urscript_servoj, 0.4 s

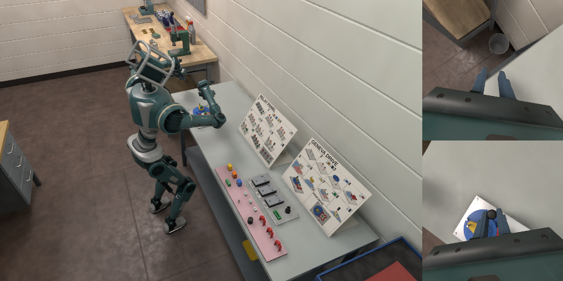R joints 66 8 -66 94 -134 91 43, 507 62 115, 41 22 -88, 49 -87 1, 18. L joints 66 71 -64 94 -116 77 49, 526 469 103, 37 19 -91, 45 -89 -1, 26. Torso joints 392. Base. Camera -525 -1359 1270, 44 60 -66, 80 -60 -1
servoj([1.1606, 0.1450, -1.1491, 1.6415, -2.3320, 1.5861, 0.7486]) # right
rq_move(212) # right
servoj([1.1545, 1.2374, -1.1232, 1.6344, -2.0273, 1.3469, 0.8545]) # left
rq_move(195) # left
set_torso([0.392])
set_base([0.000, 0.000, 0.0000])

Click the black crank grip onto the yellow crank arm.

servoj([1.1653, 0.0521, -1.1905, 1.6841, -2.2992, 1.5854, 0.7085]) # right
rq_move(255) # right
set_base([0.000, 0.000, 0.0001])
